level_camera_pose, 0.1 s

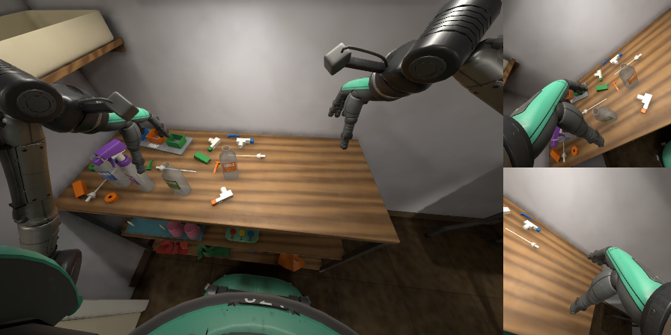R 202 256 323, -1 100 0, 11 0 99, 96, tips 15 -12 123, 21 106 124, 4 106 125, -13 107 122, -28 104 102. L -241 284 283, -1 100 -1, -11 -1 -99, 96, tips 15 12 123, 24 -105 124, 6 -106 125, -10 -40 66, -21 -39 60. Base. Camera 542, -1 78 62, 100 2 0
R551564331499600500511500599096t500500500i500500500m500500500r500500500l500500500 L440571321499600499489499401096t500500500i500500500m500500500r500500500l500500500 B500500500

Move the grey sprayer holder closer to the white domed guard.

R549564330500600500511500599096 L439571320500600500489500401096l500500501 B499501501
